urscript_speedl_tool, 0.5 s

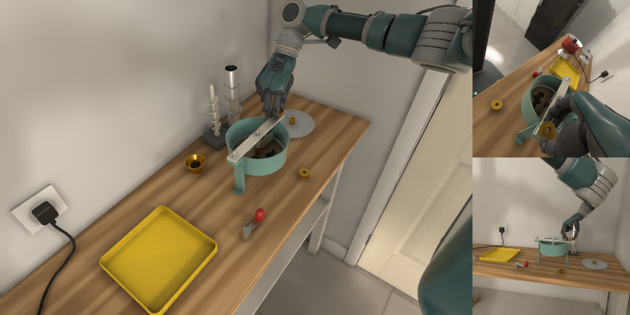R 86 487 649, 0 100 2, -54 1 -84, 21, tips 16 28 124, 23 65 125, 6 64 124, -10 42 56, -22 42 51. Base. Camera 640, -3 71 70, 100 4 0

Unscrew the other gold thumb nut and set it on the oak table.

speedl(in_tool([0.000, -0.002, 0.000, 0.00, 0.00, 0.21]), a=5)
rq_move(186)
set_thumb([0.005, -0.025, 0.006])
set_index([0.001, 0.016, 0.003])
set_middle([0.000, 0.011, 0.001])
set_ring([0.000, 0.000, 0.000])
set_little([0.000, 0.000, 0.000])
set_base([0.000, 0.000, 0.002])
